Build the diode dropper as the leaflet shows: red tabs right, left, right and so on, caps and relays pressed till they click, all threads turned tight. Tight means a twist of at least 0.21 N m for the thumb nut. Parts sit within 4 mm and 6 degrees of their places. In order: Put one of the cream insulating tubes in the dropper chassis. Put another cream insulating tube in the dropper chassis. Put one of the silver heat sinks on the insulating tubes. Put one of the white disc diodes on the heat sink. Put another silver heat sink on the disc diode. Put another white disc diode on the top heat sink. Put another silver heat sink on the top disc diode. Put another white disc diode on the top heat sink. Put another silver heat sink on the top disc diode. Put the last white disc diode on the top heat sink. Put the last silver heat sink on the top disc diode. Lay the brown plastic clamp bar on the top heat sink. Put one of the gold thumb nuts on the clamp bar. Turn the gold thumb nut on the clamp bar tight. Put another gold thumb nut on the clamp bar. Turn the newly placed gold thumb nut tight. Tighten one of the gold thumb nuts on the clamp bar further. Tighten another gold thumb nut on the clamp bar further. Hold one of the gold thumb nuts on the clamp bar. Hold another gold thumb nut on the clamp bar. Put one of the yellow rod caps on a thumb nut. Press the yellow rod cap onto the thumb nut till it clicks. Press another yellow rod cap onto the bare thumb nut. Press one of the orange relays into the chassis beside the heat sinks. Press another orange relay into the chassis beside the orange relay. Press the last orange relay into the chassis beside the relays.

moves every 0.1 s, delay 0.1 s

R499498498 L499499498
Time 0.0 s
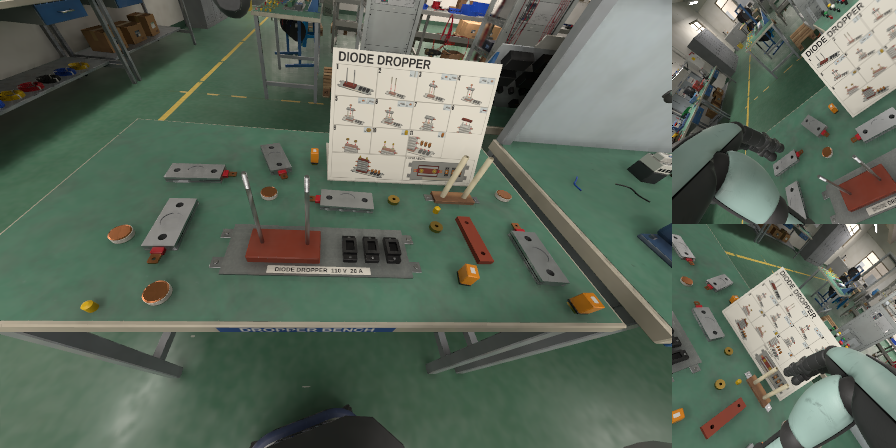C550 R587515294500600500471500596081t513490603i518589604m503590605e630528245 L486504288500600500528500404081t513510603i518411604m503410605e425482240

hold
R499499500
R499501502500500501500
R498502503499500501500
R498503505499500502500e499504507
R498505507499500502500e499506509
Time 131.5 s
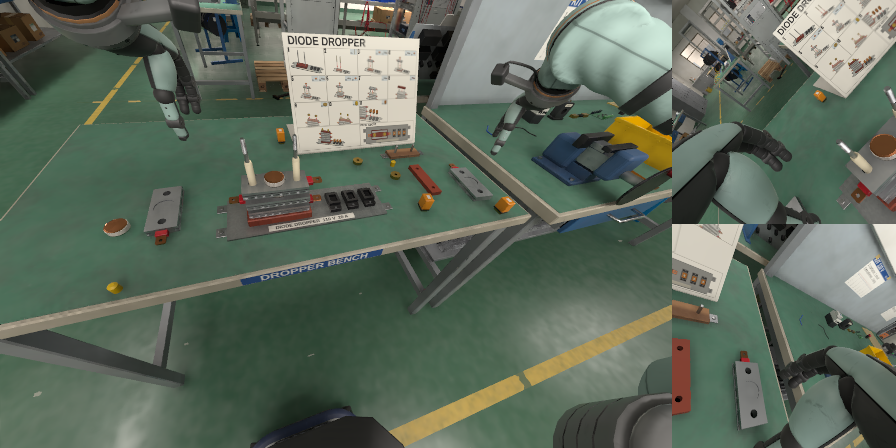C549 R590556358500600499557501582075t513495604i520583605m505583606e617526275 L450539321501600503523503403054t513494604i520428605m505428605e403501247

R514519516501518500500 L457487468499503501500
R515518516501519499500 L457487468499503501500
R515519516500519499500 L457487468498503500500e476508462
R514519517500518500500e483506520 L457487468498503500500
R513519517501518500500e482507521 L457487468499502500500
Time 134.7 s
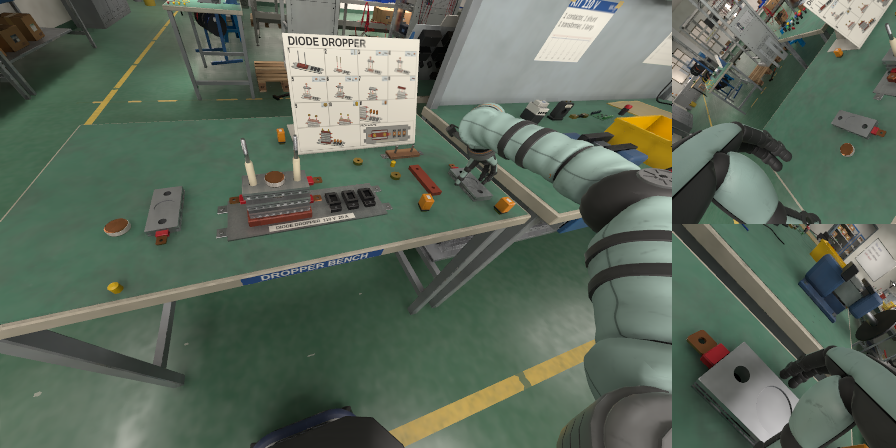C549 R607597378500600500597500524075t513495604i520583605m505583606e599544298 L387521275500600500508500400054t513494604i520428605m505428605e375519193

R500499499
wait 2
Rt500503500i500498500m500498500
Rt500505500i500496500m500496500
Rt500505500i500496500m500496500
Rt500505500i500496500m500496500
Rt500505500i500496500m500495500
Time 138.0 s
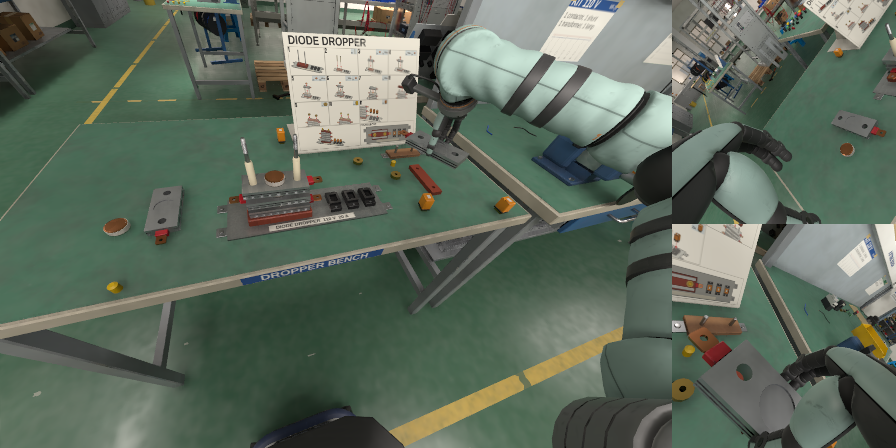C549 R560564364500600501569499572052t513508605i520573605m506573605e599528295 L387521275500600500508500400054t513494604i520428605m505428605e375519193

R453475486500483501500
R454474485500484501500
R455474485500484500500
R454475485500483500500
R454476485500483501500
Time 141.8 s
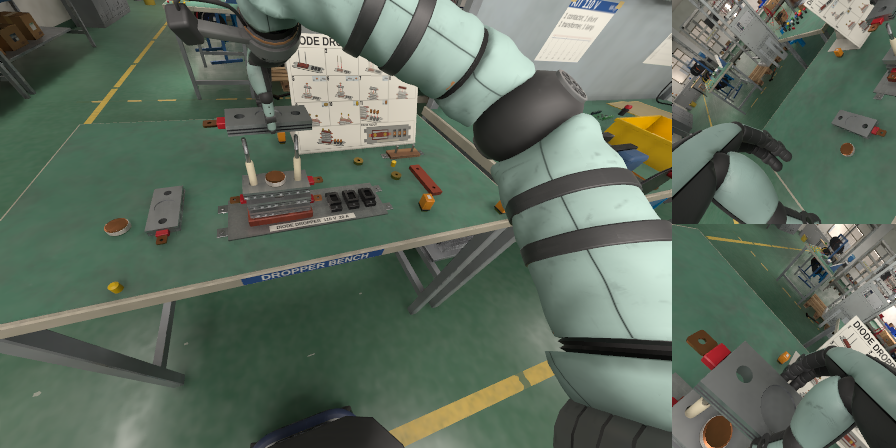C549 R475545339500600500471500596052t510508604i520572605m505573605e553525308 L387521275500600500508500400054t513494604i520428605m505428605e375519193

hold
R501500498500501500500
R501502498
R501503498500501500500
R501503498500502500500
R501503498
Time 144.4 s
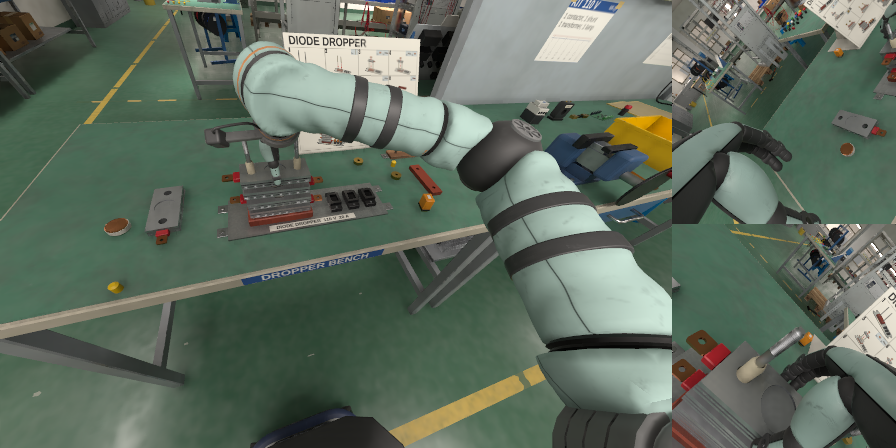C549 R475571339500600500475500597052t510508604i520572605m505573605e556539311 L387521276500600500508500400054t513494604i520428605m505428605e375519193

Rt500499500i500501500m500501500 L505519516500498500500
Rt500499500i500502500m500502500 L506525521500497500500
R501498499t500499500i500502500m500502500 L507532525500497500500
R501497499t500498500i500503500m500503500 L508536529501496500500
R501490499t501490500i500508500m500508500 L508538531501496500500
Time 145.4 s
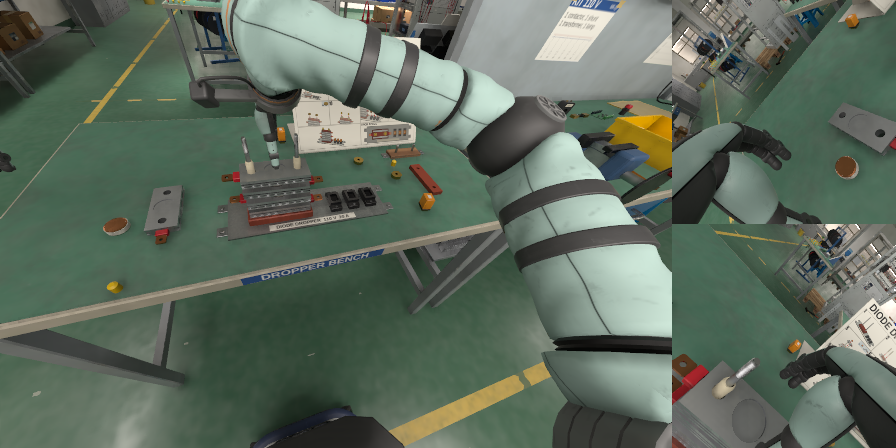C549 R476556338500600500474500597073t512496604i520583605m505582605e555531310 L393558305500600499521499402057t513496604i520426605m505426605e375518209

R535462495500498500500 L509538529501496500500
R545471494500496500500e536495495 L508535527501497500500
R550478494500496500500 L506531521501497500500
R552482493499496499500 L505528515
R553483492499496499500 L503522508501499501500
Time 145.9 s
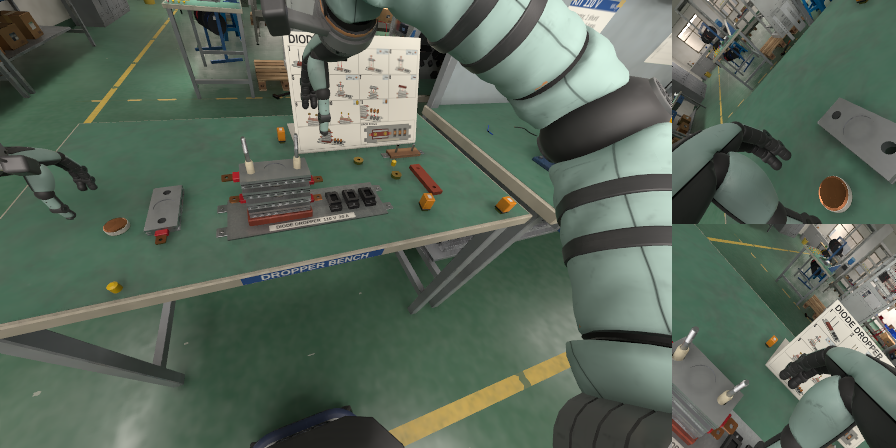C550 R498540336499600501469499595072t513497604i520582605m505582605e572524305 L397579319501600499528499404057t513496604i520426605m505426605e377522225

R553484493500496499500 L501515502
R552484493500496499500 L501507499
R552483493499496500500 L501501499
R553484494499496500500
R553484494499496499500
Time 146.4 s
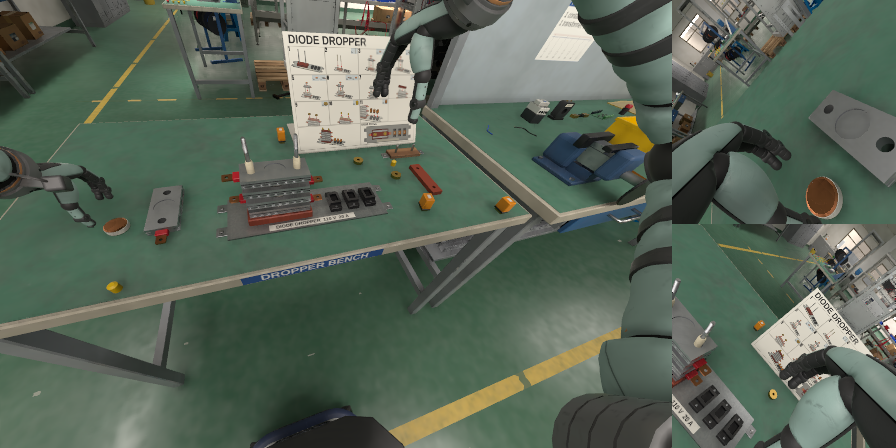C549 R526531332499600501461499592072t513497604i520582605m505582605e597523294 L397585320500600500528500404057t513496604i520426605m505426605e377525229

R552484493499496499500
R552484493499496499500
R551485493500497499500
R547485494500497499500
R538488495500497499500
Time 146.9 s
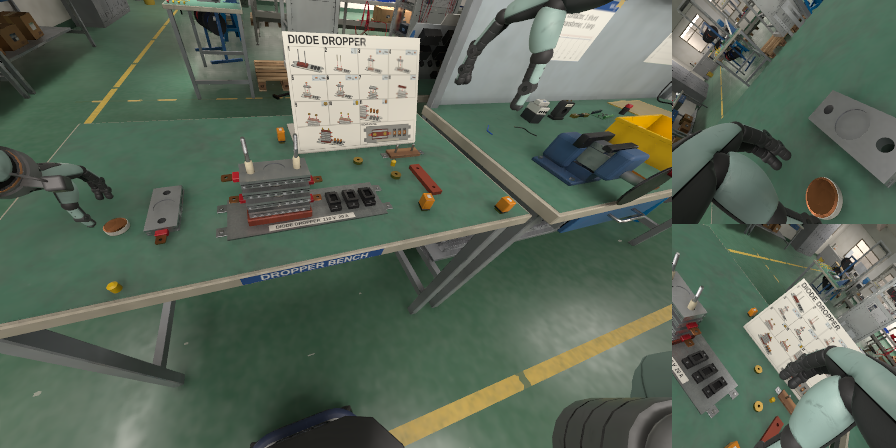C549 R554523329500600501455499589072t513497604i520582605m505582605e614523277 L397585320500600500528500404057t513496604i520426605m505426605e377525229

R527491496
R515494498499499500500
hold
R500499499500500499500
hold
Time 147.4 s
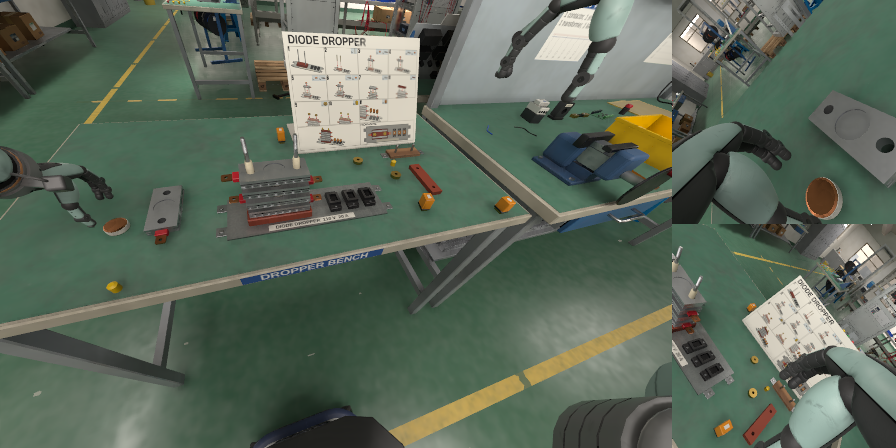C549 R564520328500600500452500588072t513497604i520582605m505582605e619522269 L397585321500600500528500404057t513496604i520426605m505426605e377525229

L500499499
L500503499
L501509499
L501515500e502503507
L500518500500499500500
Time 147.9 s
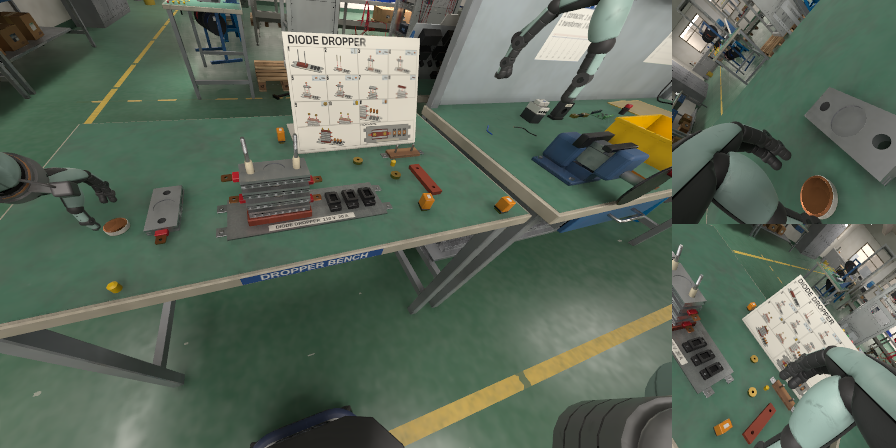C549 R564520328500600500452500588072t513497604i520582605m505582605e618522269 L397588321500600500528500404057t513496604i520426605m505426605e377526230

L500518499
L500516499
L500510499
L500504499
hold
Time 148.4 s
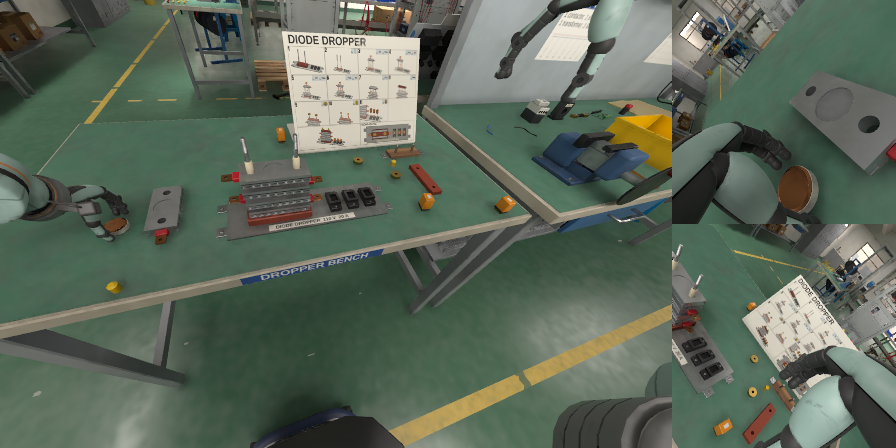C549 R564520328500600500452500588072t513497604i520582605m505582605e619522269 L397597321500600500529500404057t513496604i520426605m505426605e377528232

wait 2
Lt500494500i500505500m500505500
hold
Lt500494500i500505500m500505500
Lt500495500i500505500m500505500
Lt500495500i500505500m500505500
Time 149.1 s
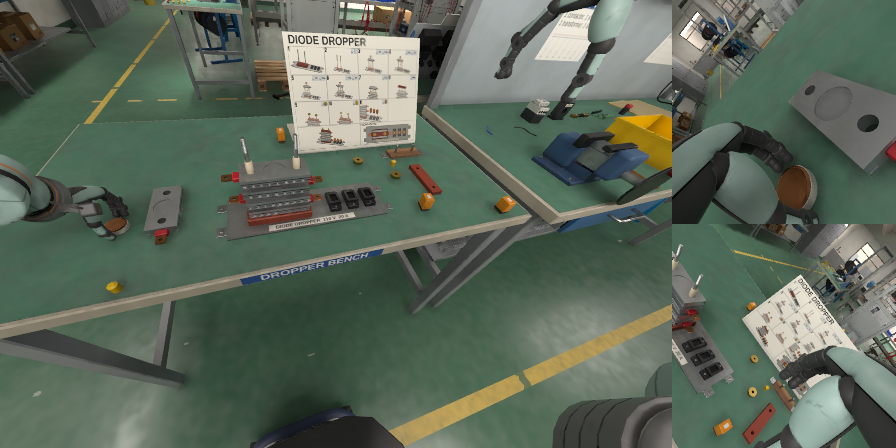C549 R564520328500600500452500588072t513497604i520582605m505582605e618522269 L397597321500600500529500404048t513491604i520430605m505430605e377529232

Li500505500m500505500
Lt500496500i500505500m501505500
Lt500496500i500505500m501505500
Lt500496500i500505500m500505500
Lt500498500i500501500m500501500
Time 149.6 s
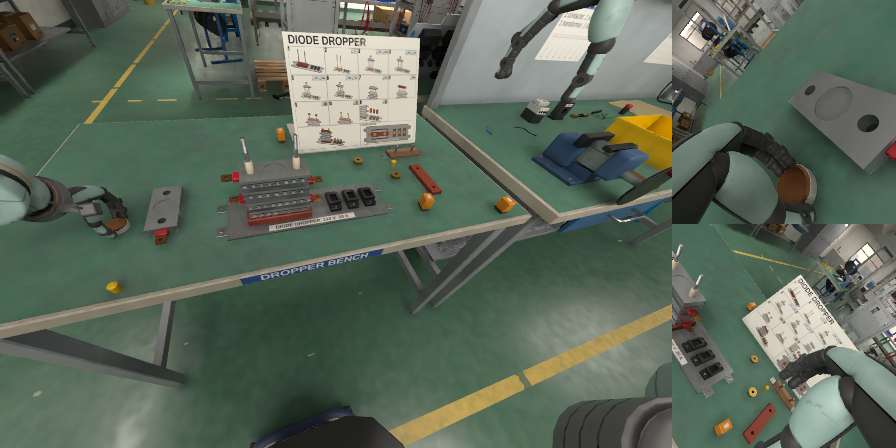C549 R564520328500600500452500588072t513497604i520582605m505582605e618522269 L397597321500600500529500404036t513486604i520437605m506437605e377529232

Lt500492499i499503499m500503499
Lt501485497i499506499m500506498
Lt501483496i499507498m500507497
Lt501483496i499509498m500509497
L500495499
L500488499
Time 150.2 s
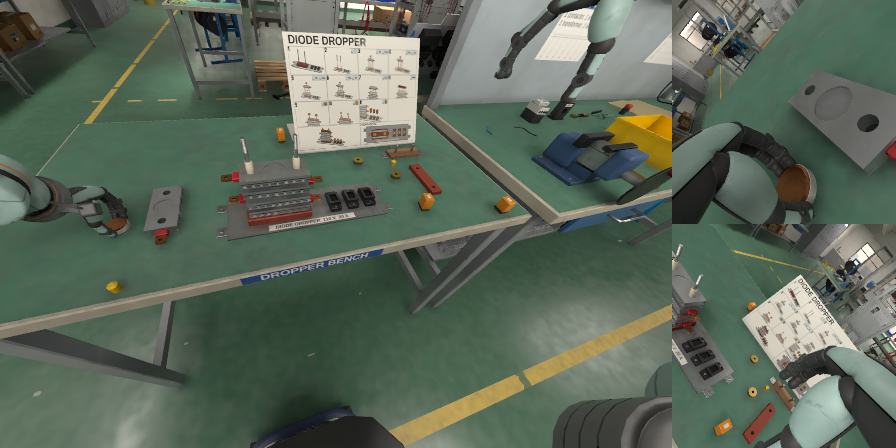C549 R564520328500600500452500588072t513497604i520582605m505582605e618522269 L397597321500600500529500404033t513484604i520438605m506438605e377529232

L503479499
L509471500
L518464503
L527461506
L534461507
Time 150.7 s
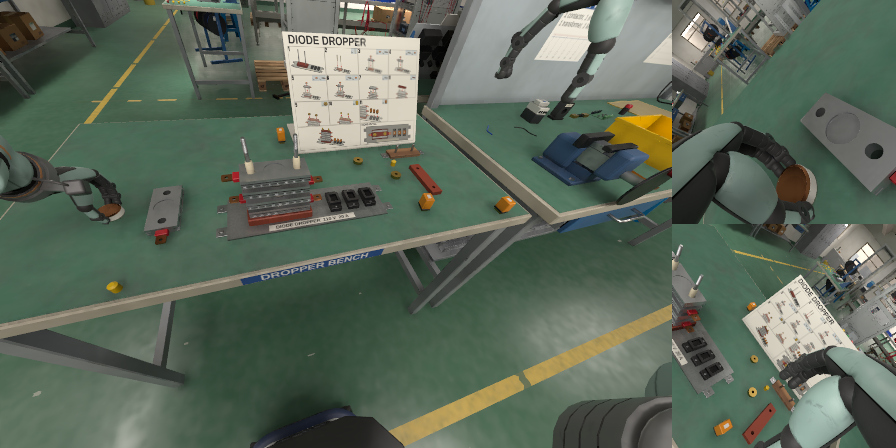C549 R564520328500600500452500588072t513497604i520582605m505582605e619522269 L401585322500600500529500404033t513484604i520439605m506438605e379524232

L538461508e517480517
L540462509e521479520
L540462509e522480519
L539462508
L539462508
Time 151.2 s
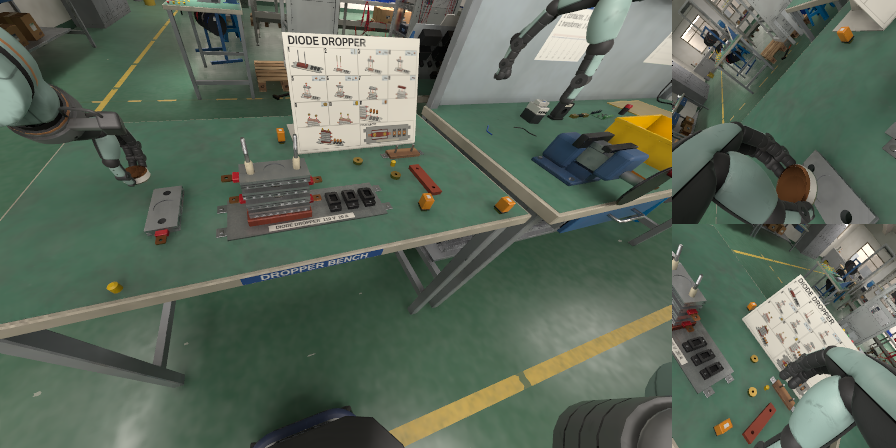C549 R564521328500600500452500588072t513497604i520582605m505582605e618522269 L421565327500600500529500404033t513484604i520439605m506438605e388514241

L540463508
L540462508
L541464508501501499500
L543468509
L545474510
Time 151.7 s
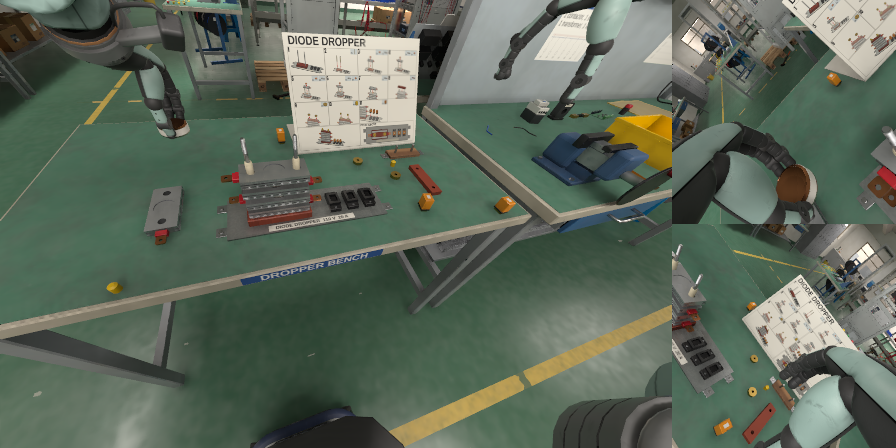C549 R564521328500600500452500588072t513497604i520582605m505582605e618522269 L444545332500600500529500404033t513484604i520439605m506438605e404504250

L548483511
L549493511e545495519
L548502510e544500519
L536515507
L516529502501500500500
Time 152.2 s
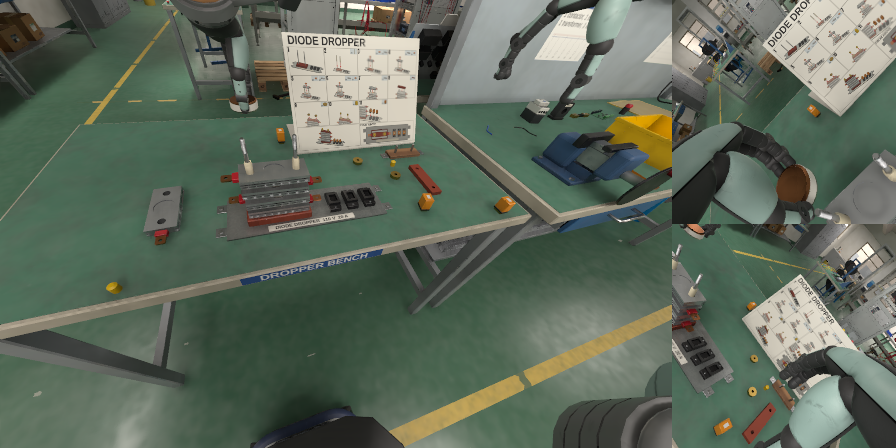C549 R564521328500600500452500588072t513497604i520582605m505582605e618522269 L470539338500600499528499404033t513484604i520439605m506438605e426499259

L502534499
L498530498
L498523498
L500516498
L500509498
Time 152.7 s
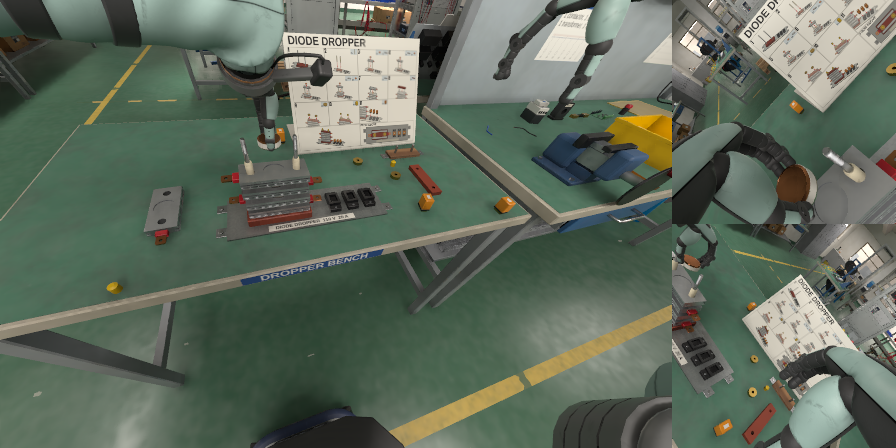C549 R564521328500600500452500588072t513497604i520582605m505582605e618522269 L475556339500600500529500404033t513484604i520439605m506438605e427505264

L499503498
Lt502483497m499509498
hold
hold
L499503499
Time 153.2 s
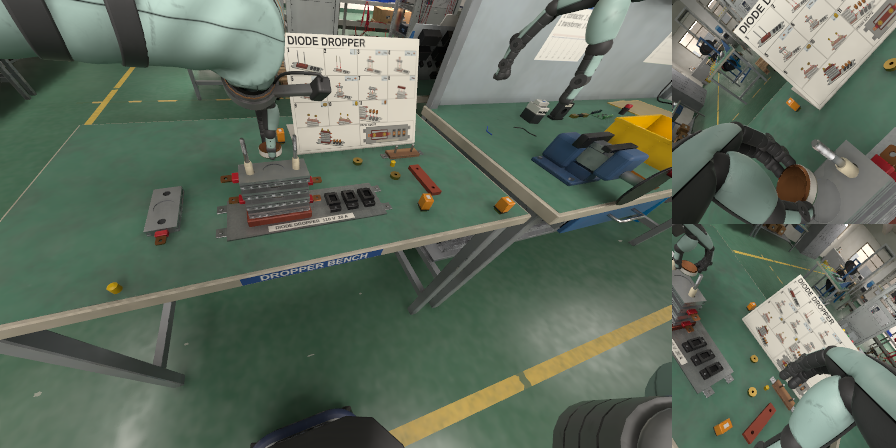C549 R564521328500600500452500588072t513497604i520582605m505582605e618522269 L475558339500600500528500404033t513484604i520439605m505438605e427506264

L500509498
L500514498
L499516498
L499514498
L500509498
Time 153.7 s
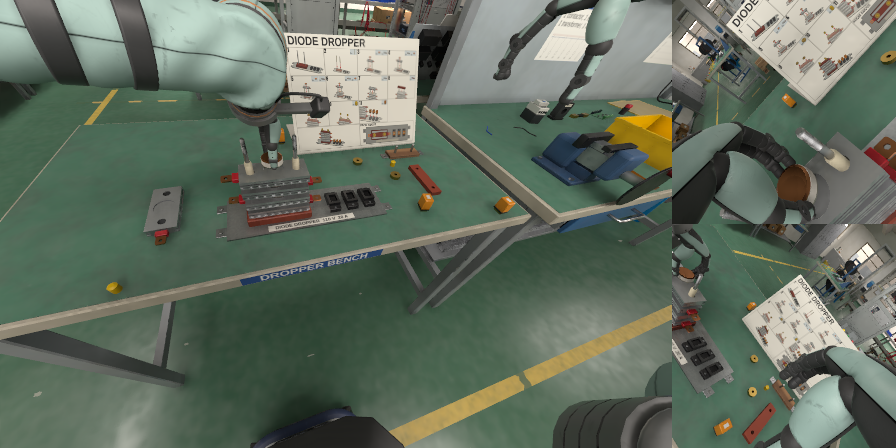C549 R564521328500600500452500588072t513497604i520582605m505582605e618522269 L475564339500600500529500404033t513484605i520439605m505438605e426508265

L500506497
L499504498
L499501499
L499501499
hold
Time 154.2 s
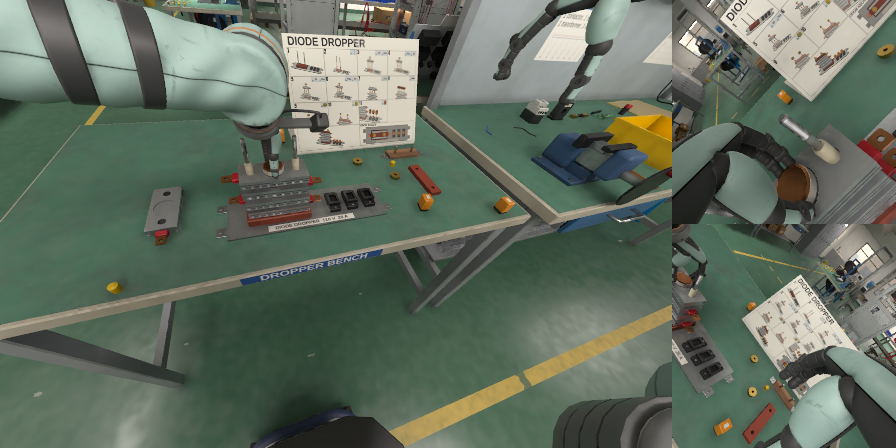C549 R564521328500600500452500588072t513497604i520582605m505582605e618522269 L475568339500600500528500404033t513484605i520439605m505438605e426510266

Lt500483496
L499499499
hold
L499499499
hold
L499498499
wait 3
Lt500484497i499508499m500508498
L499500498t500492499i500504500m500504499
L499501498t500501500i500499500m500501500
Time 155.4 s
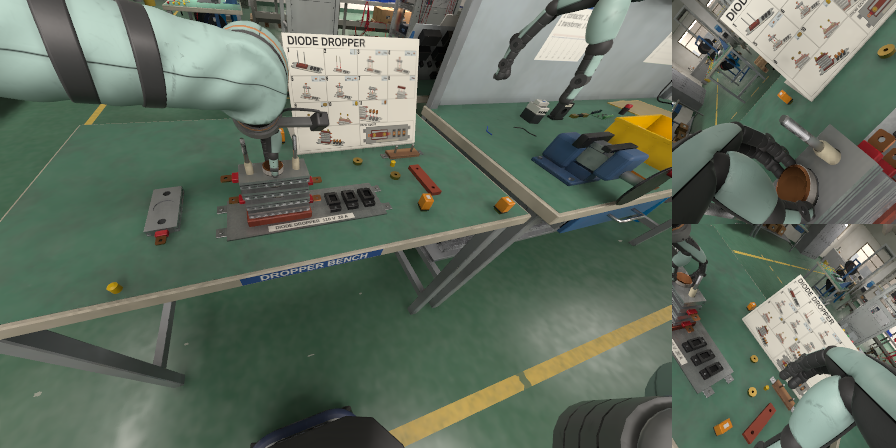C549 R564521328500600500452500588072t513497604i520582605m505582605e618522269 L475567339500600500528500404033t513484604i520439605m505438605e426510266

Lm500499500
Lt500502500i500498500m500498500
Lt500502500i500498500m500497500
Lt500503500i500497500m500496500
Lt500509500i500491500m500489500
Lt500516499i500486500m500482499
Lt500521499i500484500m500476499
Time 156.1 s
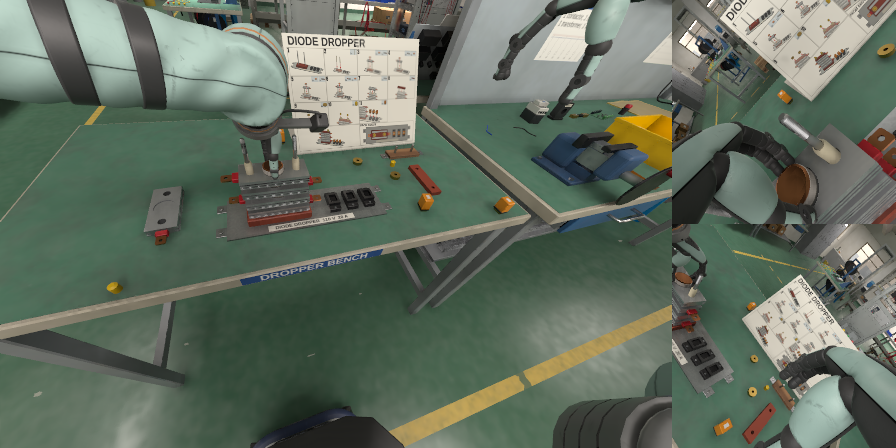C549 R564521328500600500452500588072t513497604i520582605m505582605e618522269 L475568339500600500529500404043t513489605i520434605m505433605e426510266

Lt500513500i500488500m501485499
L500499498t500505500m500496500
Lm500503501
Lt500498500
L499498499
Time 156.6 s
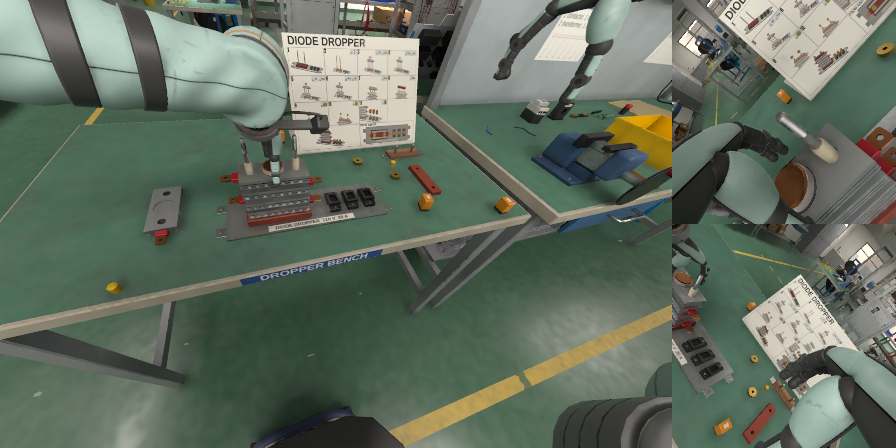C549 R564521328500600500452500588072t513497604i520582605m505582605e618522269 L475568339500600500529500404078t513506604i520417606m505415605e426510266

Lm500501500
hold
L499493498
L499486498
L499477498
L499467498500501500500
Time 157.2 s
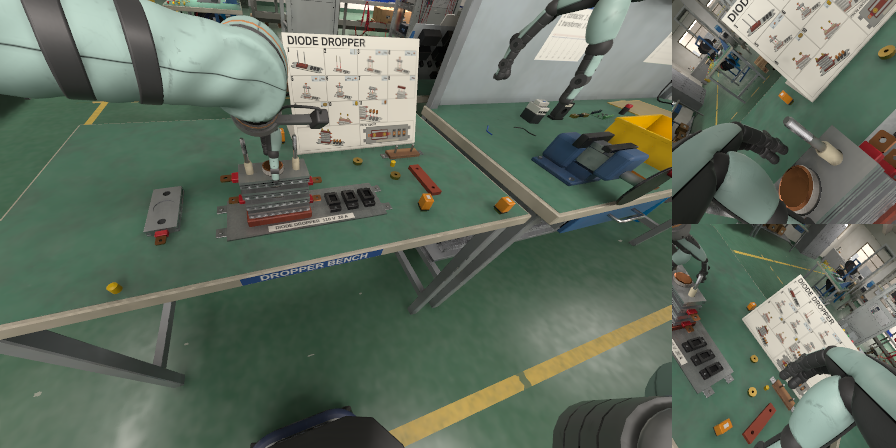C549 R564521328500600500452500588072t513497604i520582605m505582605e618522269 L475566339500600500528500404076t513505604i520416606m505417605e426509265

L492464498500505500500
L483469498500511500500
L477483497500516500500
L474499497500518500500
L472509497500519500500
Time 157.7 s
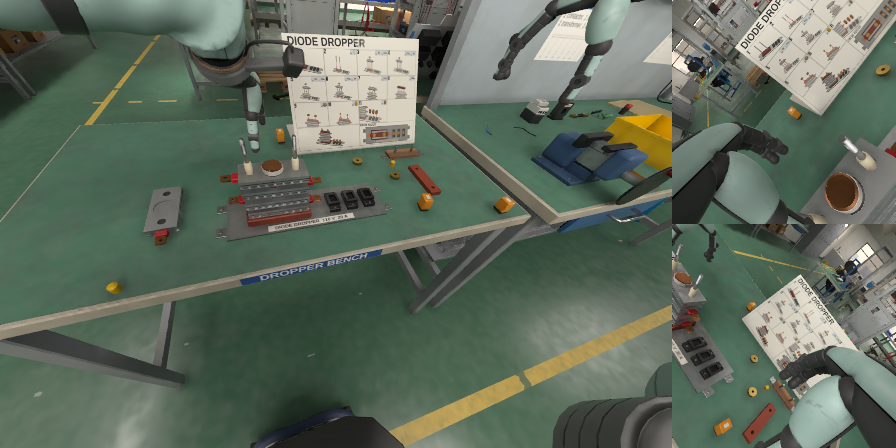C549 R564521328500600500452500588072t513497604i520582605m505582605e618522269 L469551338500600500513500401076t513505604i520416606m505417605e418506261

L473513497500519500500
L474513497500518500500
L474512496500518500500
L473512496500519499500
L473513497500519499500
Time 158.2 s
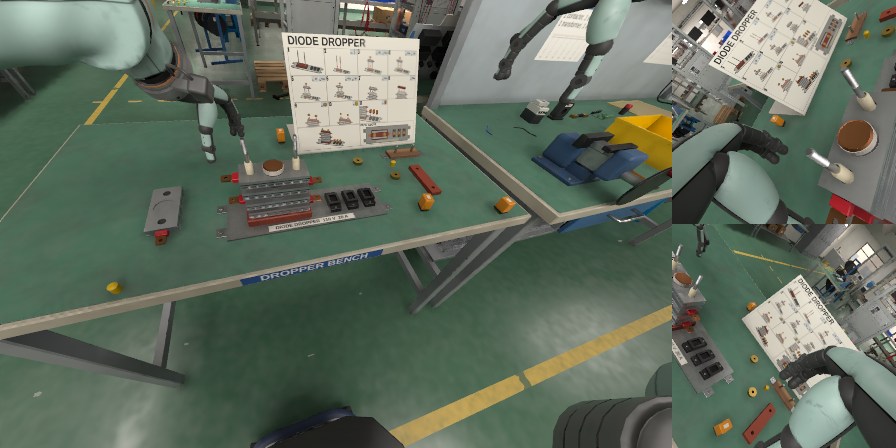C549 R564521328500600500452500588072t513497604i520582605m505582605e618522269 L454558337500600500478500403076t513505604i520416606m505417605e401517257

L473513497500519500500
L474513497500519500500
L474513496500519500500
L473513496500519501500
L473512497500519501500
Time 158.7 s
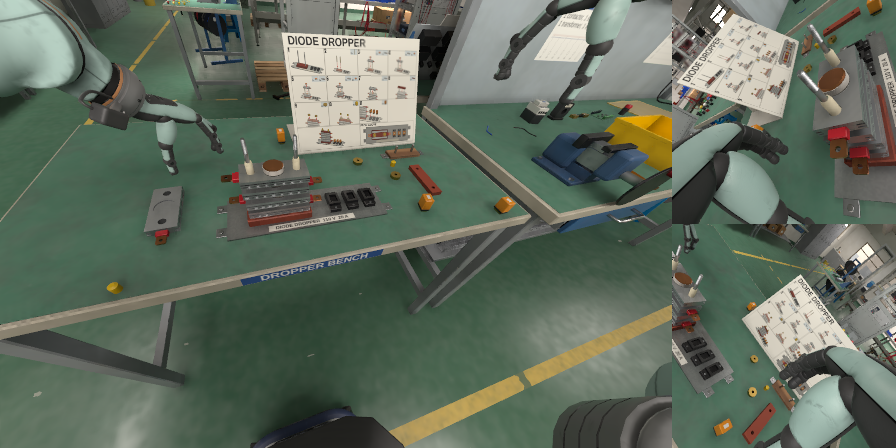C549 R564521328500600500452500588072t513497604i520582605m505582605e618522269 L440566336501600500444501417076t513505604i520416606m505417605e391530253

L474512497500518500500
L474513497500518500500
L474513497500519500500e503513506
L474513497499519500500
L475512497500518501500
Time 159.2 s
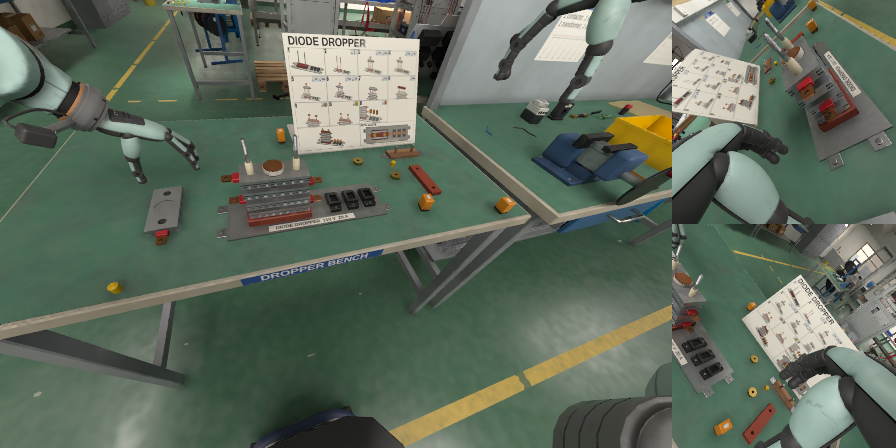C549 R564521328500600500452500588072t513497604i520582605m505582605e619522269 L426574336501600500418501442076t513505604i520416606m505417605e389539253

L478515496500516501500
L482516497500513500500e509517511
L488517498500509500500e508517509
L494517498500504501500
L498511498500501501500
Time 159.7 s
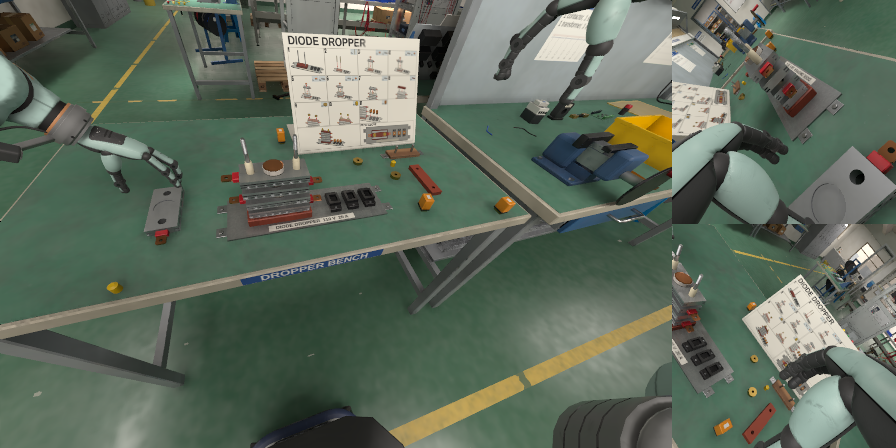C549 R564521328500600500452500588072t513497604i520582605m505582605e619522269 L415582335501600500406501467076t513505604i520416606m505417605e392546257

hold
L500499498
hold
hold
L500502499
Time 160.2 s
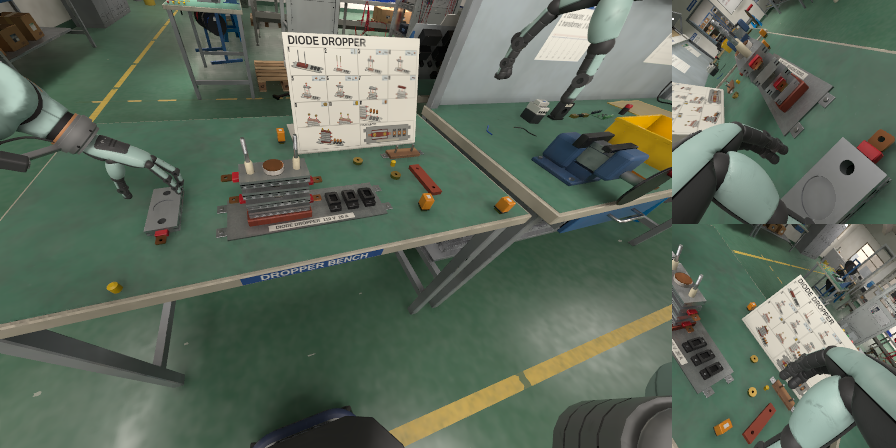C549 R564521328500600500452500588072t513497604i520582605m505582605e618522269 L414586335500600500405500468076t513505604i520416606m505417605e392548257

L500507498
L501512497
L501515497
L500516498
L500515498
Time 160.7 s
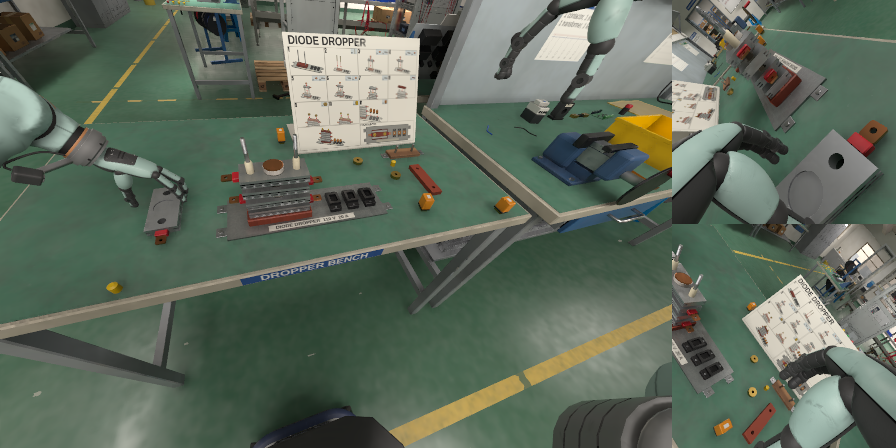C549 R564521328500600500452500588072t513497604i520582605m505582605e619522269 L414592334500600500405500467076t513505604i520416606m505417605e391551256

L501512498
L501508499
L500504499
hold
L500499498
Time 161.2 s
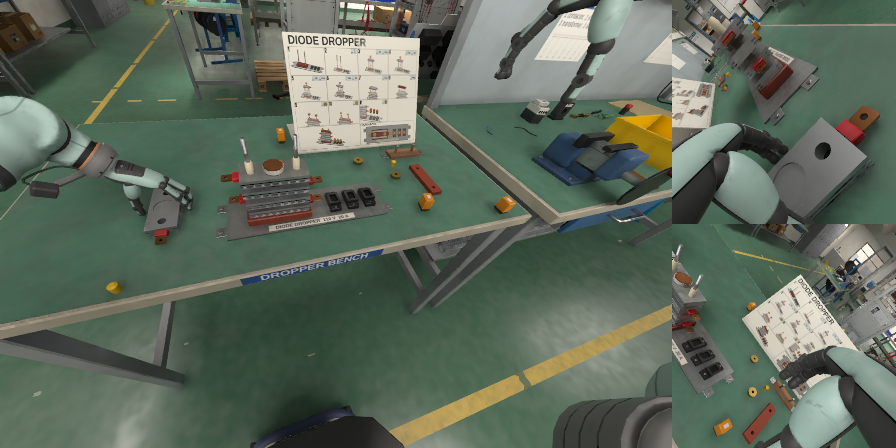C549 R564521328500600500452500588072t513497604i520582605m505582605e618522269 L414598334500600500405500467076t513505604i520416606m505417605e391555256

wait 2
Lt500499500
Lt500494500i500504500m500505500
hold
Lt500495500i500504500m500505500
Lt500495500i500503500m500505500
Lt500495500i500504500m500505500
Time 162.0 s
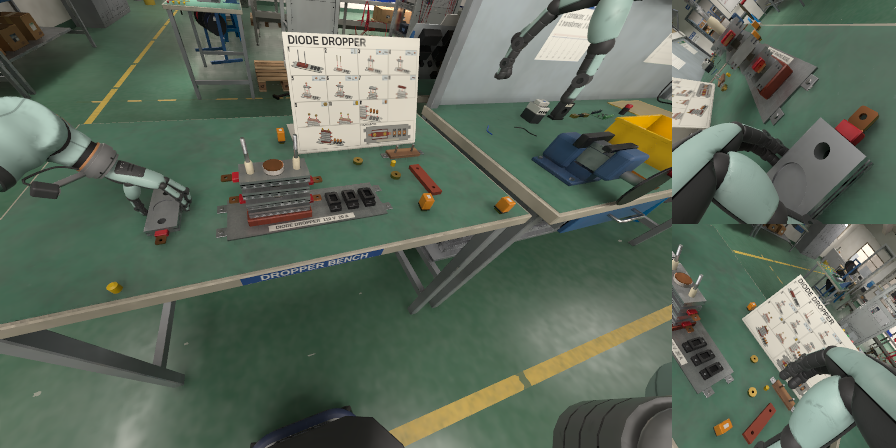C549 R564521328500600500452500588072t513497604i520582605m505582605e618522269 L414598334500600500405500467065t513499604i520421606m505422605e391555256

Lt500495500m500505500
Lt500495500i500504500m500505500
Lt499500500i500504500m500505500
Lm501500500
Li500504500
Li500504500m500499500
Lt500498500i500499500m500501500
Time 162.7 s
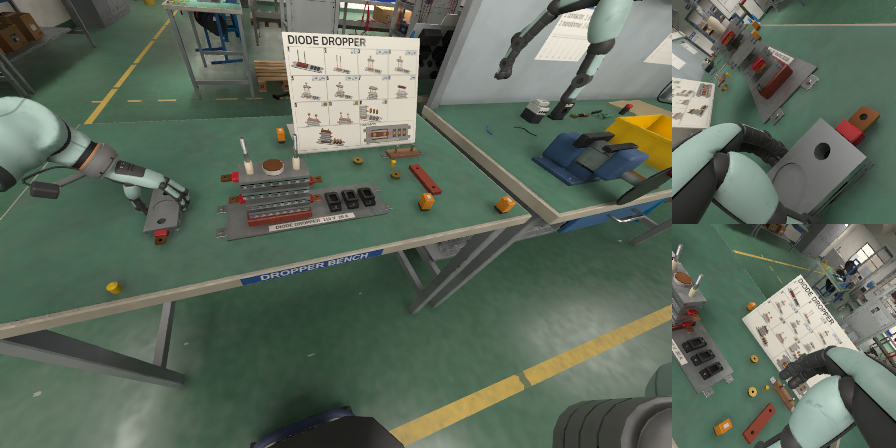C549 R564521328500600500452500588072t513497604i520582605m505582605e618522269 L414598334500600500405500467055t513495604i520427606m506427605e391555256

Lt501485500i499505500m500507499
Lt502474497i499510499m500513498
Lt502468495i499515499m499515497
Lm499515497
Lt502469493i499516498m499517496
hold
L500494498
L500487498t502469494
L502477499500499500500
L506468499500496500500
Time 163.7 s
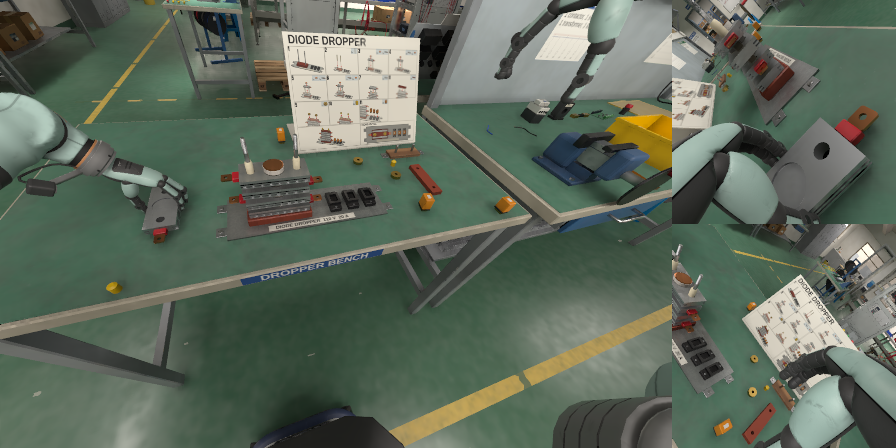C550 R564521328500600500452500588072t513497604i520582605m505582605e619522269 L414596334500600500405500467052t513493604i520429605m505429605e391554256

L513460499500491500500
L519456500500486500500
L524455501500483500500e499474497
L526457501500482500500e502473499
L525458501501482500500e504474500
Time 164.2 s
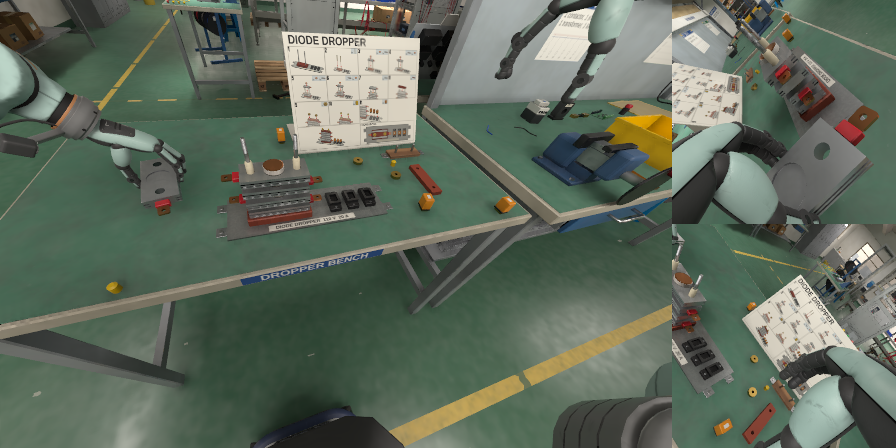C549 R564520328500600500452500588072t513497604i520582605m505582605e619522269 L423575335500600500414499449052t513493604i520429605m505429605e389542254

L526458500501482499500
L526458500500481499500
L525458501500481499500
L525461501500481500500
L526466501500481500500
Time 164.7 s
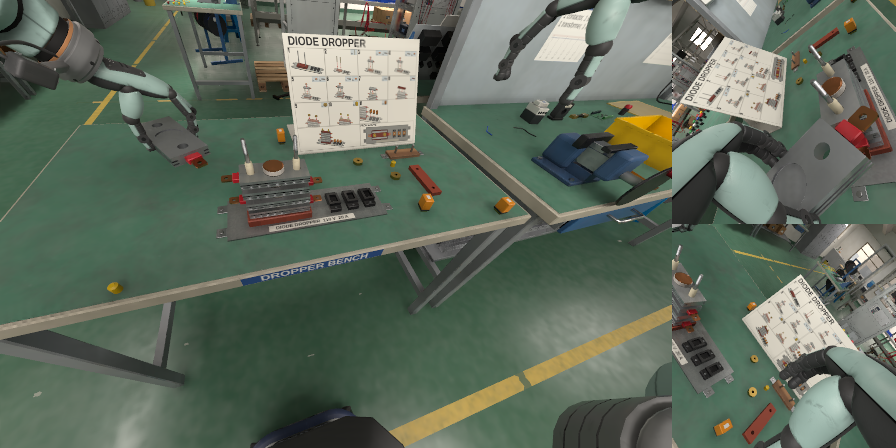C549 R564521328500600500452500588072t513497604i520582605m505582605e619522269 L437553336500600500437500422052t513493604i520429605m505429605e393527254

L526473501501482500500
L525481500501482500500
L526488500500481499500
L525493501500481499500
L525497501501481500500
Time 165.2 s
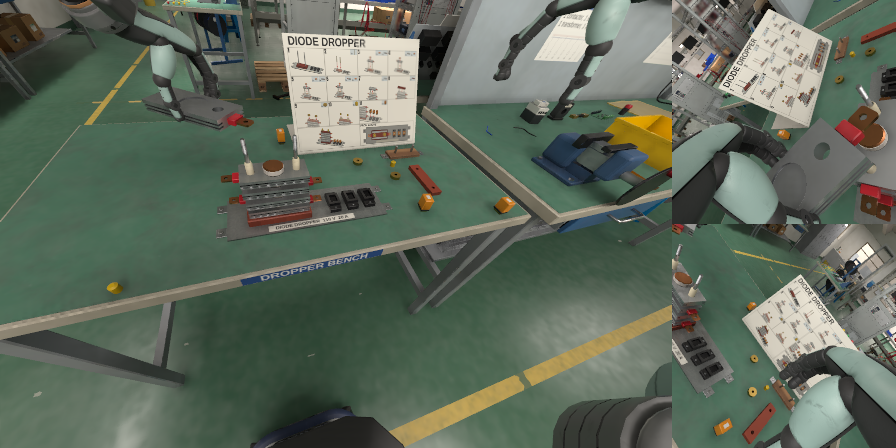C549 R564521328500600500452500588072t513497604i520582605m505582605e618522269 L451542337500600499469499405052t513493604i520429605m505429605e402515256

L526498500501481500500e525483506
L525497500500482500500
L524497500500482500500
L523498500501483500500
L520498500501485500500
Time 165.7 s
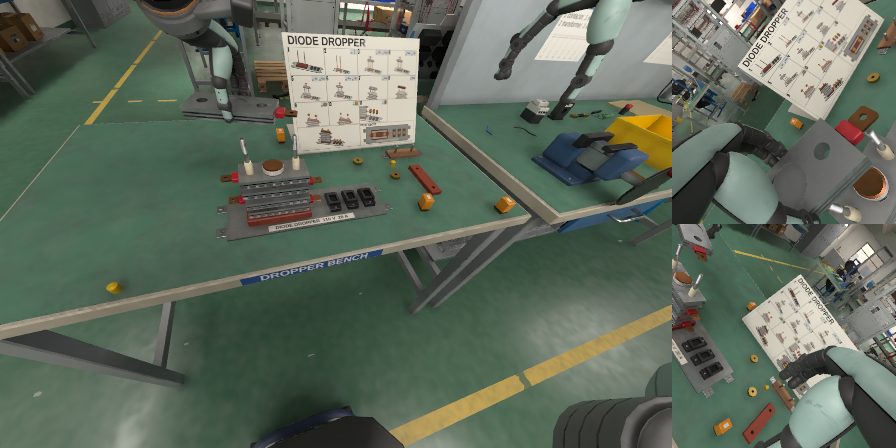C549 R564521328500600500452500588072t513497604i520582605m505582605e618522269 L465541338500600499505499400052t513493604i520429605m505429605e416506259

L517500500500488500500
L514501499500490500500
L509504499500492500500
L505506499
L502505498501498500500
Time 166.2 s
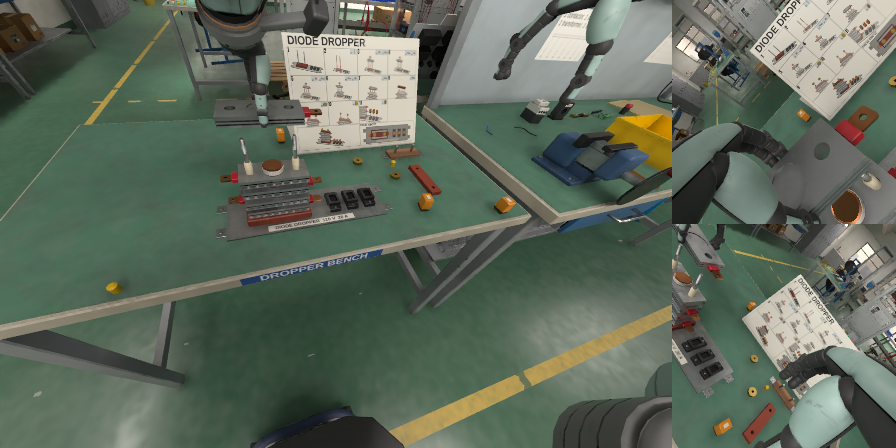C549 R564521328500600500452500588072t513497604i520582605m505582605e618522269 L474543339500600499527500404052t513493605i520429605m505429605e428502262

L500501498
L499498498
Lt501469494m500515497
Lt503469494
Lt502469494
